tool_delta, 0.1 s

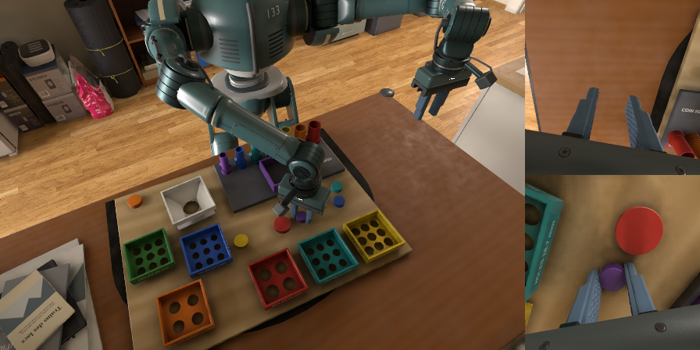R 66 656 399, 0 100 0, -88 0 47, 28. L 375 487 580, 1 100 0, -95 1 -30, 33. Base. Camera 683, -4 77 63, 100 5 0

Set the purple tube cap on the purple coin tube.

R499502493500500500472 B500500500
